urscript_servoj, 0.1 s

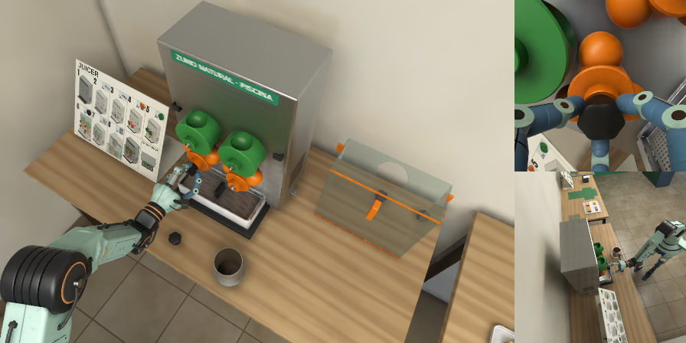R joints 2 43 99 25 -64 170, 708 -124 200, 91 -42 -1, 0 1 -100, 34, tips 0 -25 145, 22 13 146, -21 12 146. Torso joints 198. Base. Camera 162 -371 1095, 53 4 -84, 10 -99 2
servoj([0.0371, 0.7586, 1.7236, 0.4402, -1.1221, 2.9626])
rq_move(194)
set_thumb([0.000, -0.025, 0.145])
set_index([0.022, 0.013, 0.146])
set_middle([-0.021, 0.012, 0.146])
set_torso([0.198])
set_base([0.000, 0.000, 0.0000])

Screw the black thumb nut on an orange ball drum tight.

servoj([0.0367, 0.7551, 1.7277, 0.4412, -1.1218, 2.9264])
rq_move(187)
set_thumb([0.000, -0.028, 0.145])
set_index([0.025, 0.014, 0.146])
set_middle([-0.024, 0.014, 0.146])
set_base([0.000, 0.000, -0.0001])
